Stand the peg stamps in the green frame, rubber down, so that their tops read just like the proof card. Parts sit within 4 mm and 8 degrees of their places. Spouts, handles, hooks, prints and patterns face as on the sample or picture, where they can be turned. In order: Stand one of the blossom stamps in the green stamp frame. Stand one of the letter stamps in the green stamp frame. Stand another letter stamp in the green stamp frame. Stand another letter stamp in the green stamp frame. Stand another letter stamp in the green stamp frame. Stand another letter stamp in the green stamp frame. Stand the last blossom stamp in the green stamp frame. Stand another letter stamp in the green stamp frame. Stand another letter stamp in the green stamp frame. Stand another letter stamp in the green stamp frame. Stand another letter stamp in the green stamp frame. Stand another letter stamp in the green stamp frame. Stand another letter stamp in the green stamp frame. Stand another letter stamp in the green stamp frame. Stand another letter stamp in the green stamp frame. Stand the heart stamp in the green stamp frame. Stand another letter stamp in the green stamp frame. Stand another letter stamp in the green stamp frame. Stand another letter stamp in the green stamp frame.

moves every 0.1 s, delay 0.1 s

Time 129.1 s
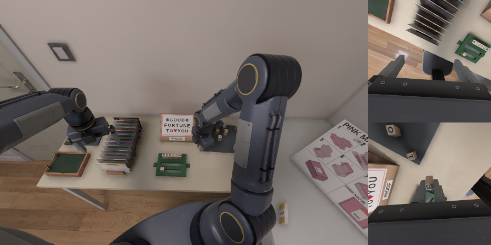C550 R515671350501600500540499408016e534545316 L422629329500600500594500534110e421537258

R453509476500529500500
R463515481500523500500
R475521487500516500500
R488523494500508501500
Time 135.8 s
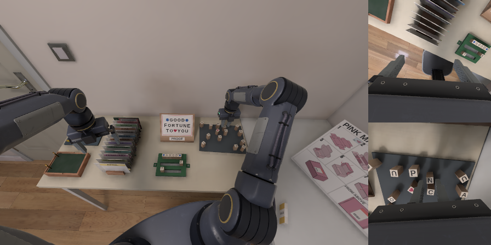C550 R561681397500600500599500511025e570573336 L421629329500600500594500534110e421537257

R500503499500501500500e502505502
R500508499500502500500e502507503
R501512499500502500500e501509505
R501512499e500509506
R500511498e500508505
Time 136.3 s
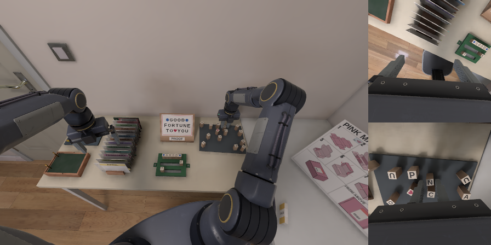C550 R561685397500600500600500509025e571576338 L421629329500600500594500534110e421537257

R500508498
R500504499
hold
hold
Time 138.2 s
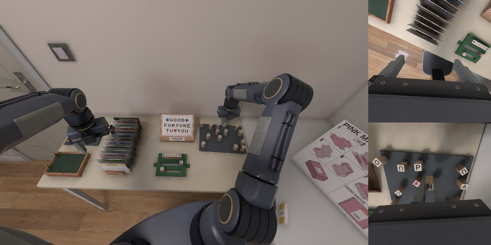C550 R557672394501600500600499508016e568566332 L421629329500600500594500534110e421537257

R454493463
R450497460499502500500
R449499459499502500500e481485492
R448500458500502500500e480487493
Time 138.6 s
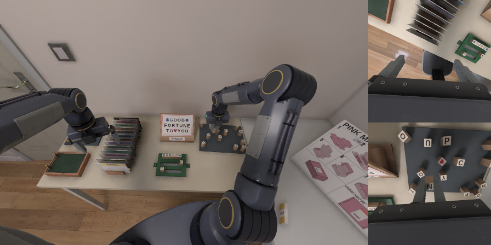C550 R536671377501600500600499505016e561557327 L421629329500600500594500534110e421537258

R447499458500502500500
R448499459500503501500
R449499459
R449499459500502500500
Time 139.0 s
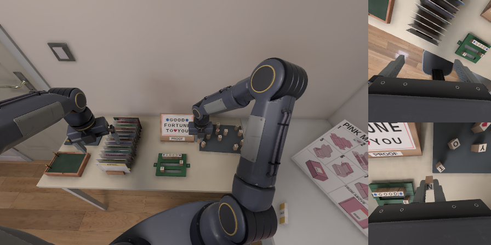C550 R514671360500600500600500502016e550552324 L421629329500600500594500534110e421537258

R449499459500502500500
R450500460499503500500
R458501466
R467503473
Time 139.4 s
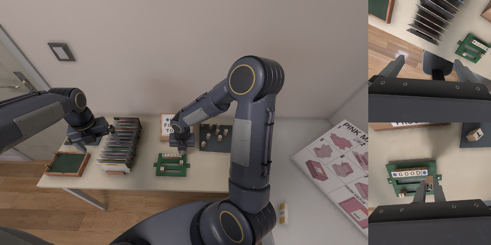C550 R494671344501600500600499498016e535550322 L422629329500600500594500534110e421537258

R481508484500501501500
R492516492
R498521497
R500523499e488514513
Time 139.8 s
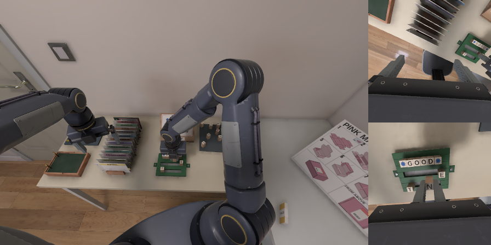C550 R488677339500600500600500497016e527552324 L422629329500600500594500534110e421537258

R500520500
R501515500
R501508500
R500503499
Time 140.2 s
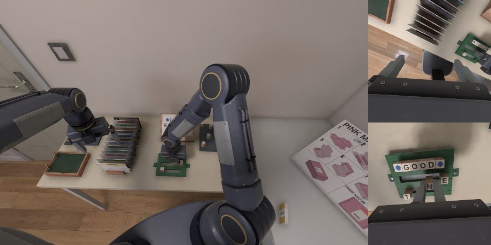C550 R488684339500600500600500497016e524556328 L422629329500600500594500534110e421537257

hold
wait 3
R501499500
R502500500
hold
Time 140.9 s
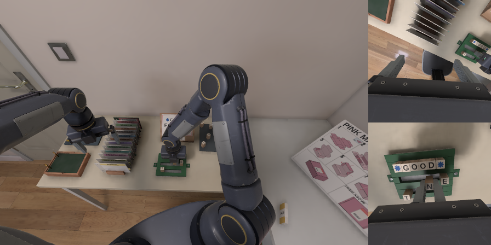C550 R488684340500600500600500498016e523556328 L422629329500600500594500534110e421537258

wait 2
R501500499
R501502499
R500503499
R500504500
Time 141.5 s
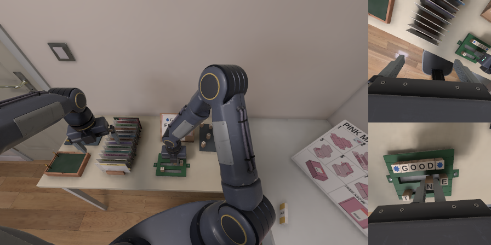C550 R489685339500600500600500498016e523557328 L422629329500600500594500534110e421537258

R500504500
R500504499
R500504499
R501504499
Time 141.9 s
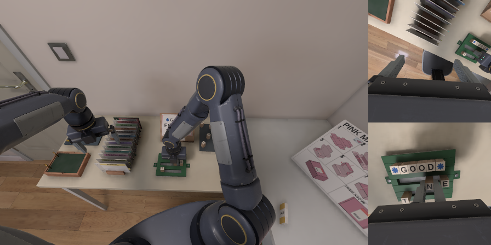C550 R488687340500600500600500497016e521558329 L422629329500600500594500534110e421537258

R501503499
hold
R500500499
hold
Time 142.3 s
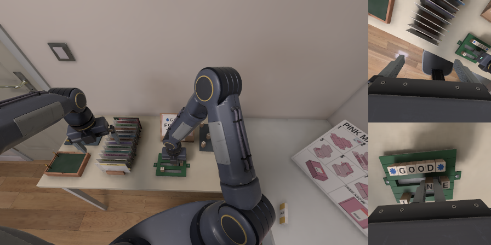C550 R489688339500600500600500498016e521559329 L422629329500600500594500534110e421537257

hold
R500500499500500500510
R500500499500500500509
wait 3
R501499500
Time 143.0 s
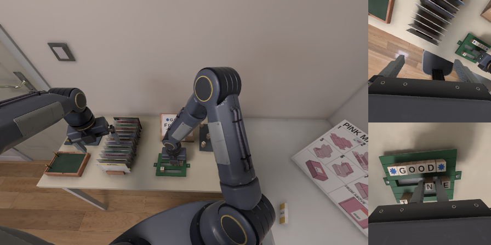C550 R488688339500600500600500498025e520559329 L422629329500600500594500534110e421537258

R501497500
R500494500
R500489499
R501483499
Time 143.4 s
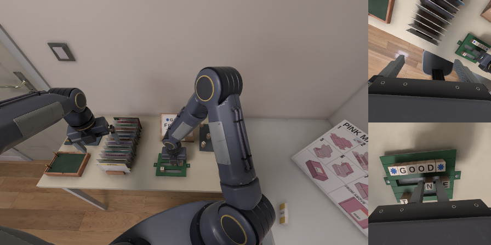C550 R488687340500600500600500498025e522558328 L422629329500600500594500534110e421537257

R504481502500498500500
R508482507500494500500
R516487517500487500500
R527492530500478500500
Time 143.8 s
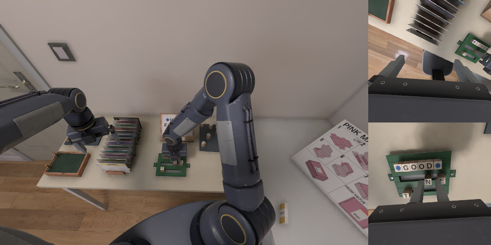C550 R491680342500600500600500504025e531554327 L422629329500600500594500534110e421537258

R535497540500471500500
R541499546500467500500
R543499548500465500500
R542499547501465500500
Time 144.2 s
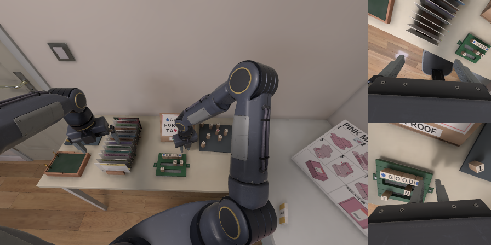C550 R506678360500600500589500545025e549559332 L421629329500600500594500534110e421537257

R542500547501465500500
R541501547500465500500e534524510
R542501548500465500500e532528511
R542502547501465500500
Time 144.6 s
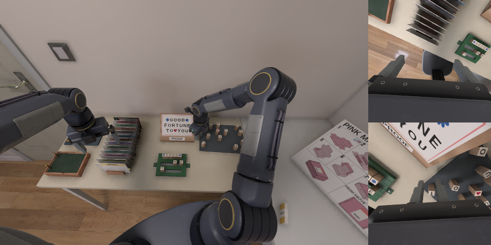C550 R524679380500600499555501583025e563569336 L421629329500600500594500534110e421537257

R539503544501467500500
R534504538501471500500
R526503530501477500500
R516502517501486499500
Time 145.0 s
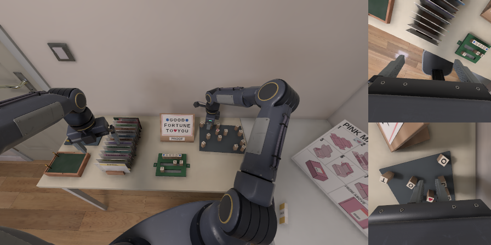C550 R540680398499600500514500599025e571580340 L421629329500600500594500534110e421537257

R506500507501494499500
R501499501
R500499500500500500500
hold
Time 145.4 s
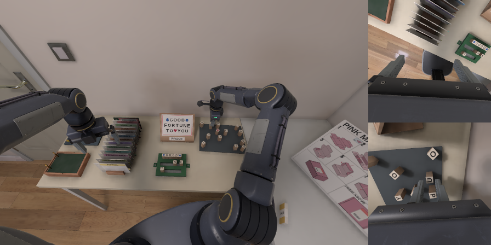C550 R542681402500600500505500600025e571582341 L421629329500600500594500534110e421537257

hold
R499502499
R499507499
R499511499
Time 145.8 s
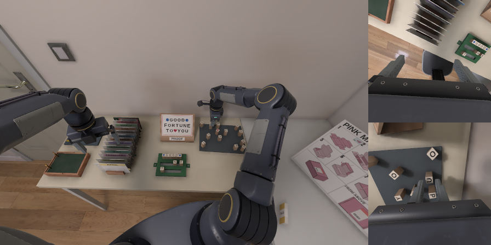C550 R542682402500600500505500600025e571583341 L421629329500600500594500534110e421537257

R500513499
R500511499
R500508499
hold
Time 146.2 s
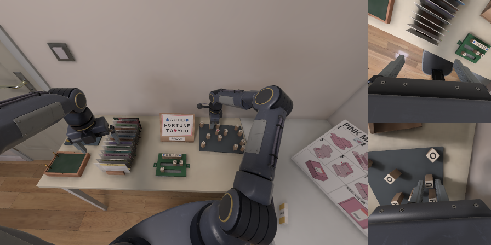C550 R542687402500600500505500600025e570586342 L421629329500600500594500534110e421537257

hold
hold
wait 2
R499499498
hold
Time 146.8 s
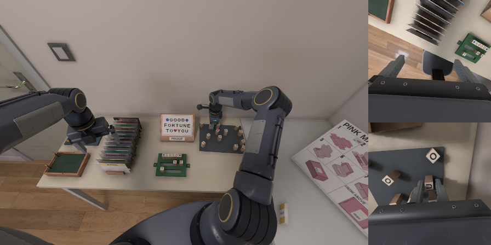C550 R542688402500600500505500600025e570586342 L421629329500600500594500534110e421537257

hold
hold
R500499499500500500475
hold
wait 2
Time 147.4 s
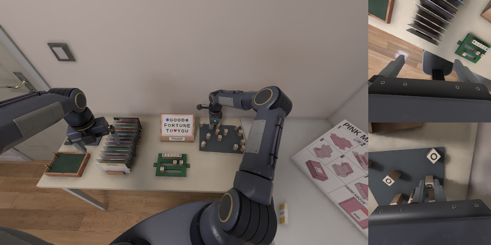C550 R542688402500600500505500600016e570586342 L421629329500600500594500534110e421537257

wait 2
R499496499
R499490499
R499481499
R500473499
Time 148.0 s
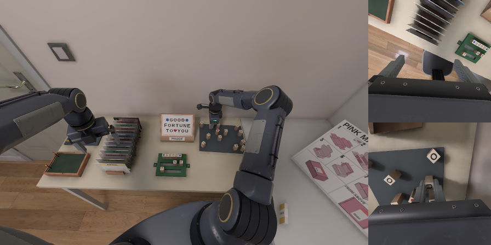C550 R542685402500600500505500600016e570583341 L421629329500600500594500534110e421537257

R498469497500504500500
R493469492500510500500
R485476484500520500500e496480490
R478487476500532500500
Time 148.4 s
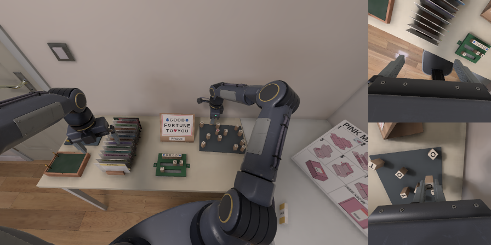C550 R540673400500600500516500599016e569574337 L421629329500600500594500534110e421537257

R472495471500542500500
R468498467500547500500
R467499465500549500500
R468499465500549500500
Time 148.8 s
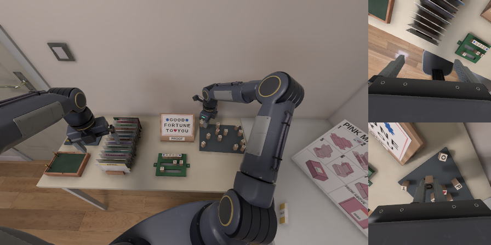C550 R528671387500600501570499572016e561564333 L421628329500600500594500534110e421537257

R468499466500550500500
R467499466499550500500
R467499466499549501500e474486493
R467499465500550500500e473486491
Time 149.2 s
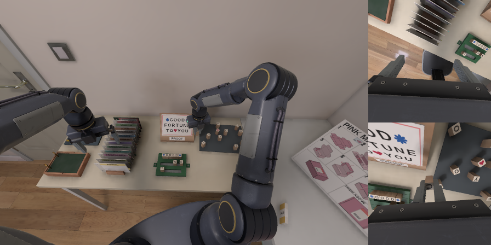C550 R514671373500600500600500508016e550557330 L422628329500600500594500534110e421537257

R468499465500550500500
R468499466500549500500
R468499466500550500500
R468499466500550500500
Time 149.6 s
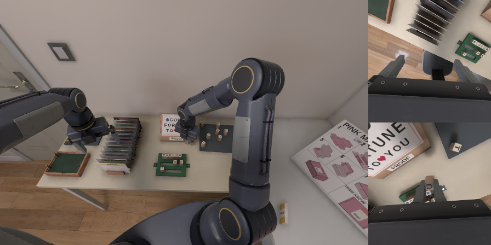C550 R500671359500600500579499439016e536551324 L421629329500600500594500534110e421537257

R468499466500549500500
R469500467500547500500
R474501472500540500500
R482503480500529500500
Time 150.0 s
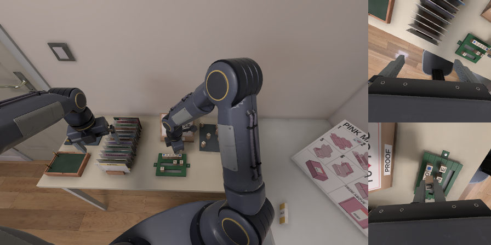C550 R487671345501600500521500402016e520548316 L422629329500600500594500534110e421537258

R489508487500518501500
R495515493500509501500
R499521498
R501523500500501500500e488514514
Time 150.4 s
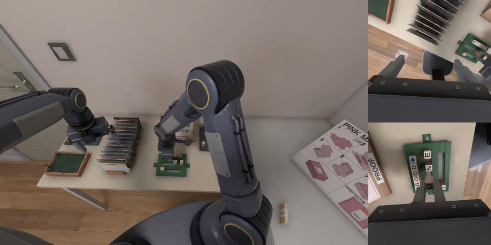C550 R483676340500600500498500400016e513550316 L422629329500600500594500534110e421537258

R501520500e490513512
R500514499e492510508
R500509499e495507505
hold
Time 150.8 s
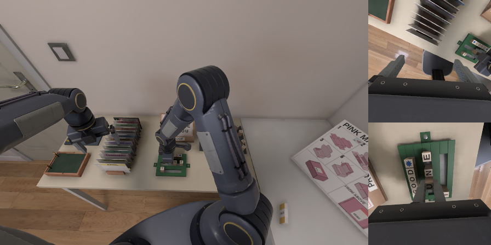C550 R483684340500600499497499400016e510555320 L422629329500600500594500534110e421537258

hold
hold
R501500499
R502502499
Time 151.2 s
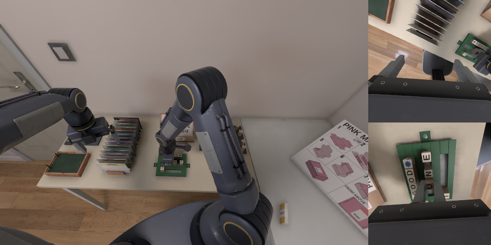C550 R483684340500600500497500400016e510555320 L422629329500600500594500534110e421537258

R502504499
R501505500
R501504500
R501503499
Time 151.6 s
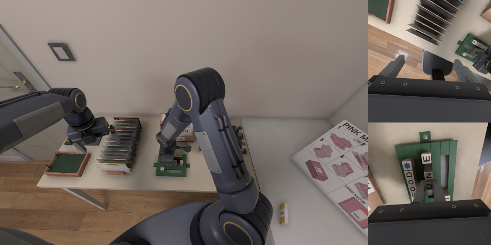C550 R483686340500600500497500400016e509556321 L422629329500600500594500534110e421537258

R501503499
R503503499
R505503499
R506501499
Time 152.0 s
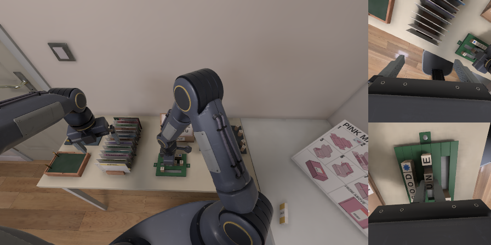C550 R484688340500600500497500400016e508557322 L422629329500600500594500534110e421537258

R506500499
R506500499
R506500499
R506500499
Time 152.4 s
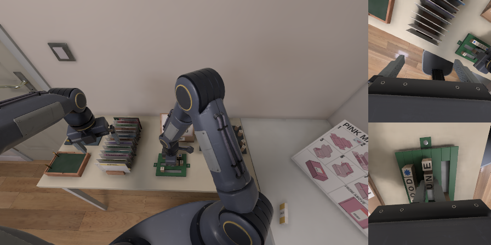C550 R486688340500600500497500400016e509557322 L422629329500600500594500534110e421537258

R505500499
R503500499
hold
hold
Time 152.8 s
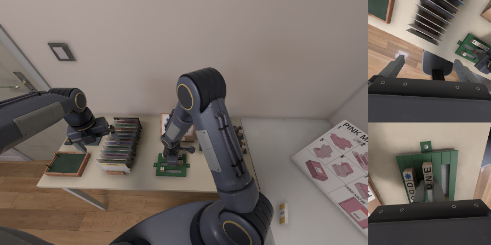C550 R487688340500600500497500400016e510557322 L422629329500600500594500534110e421537258

hold
hold
hold
R501500499
hold
hold
hold
R501499499500500500510
R501499499500500500509
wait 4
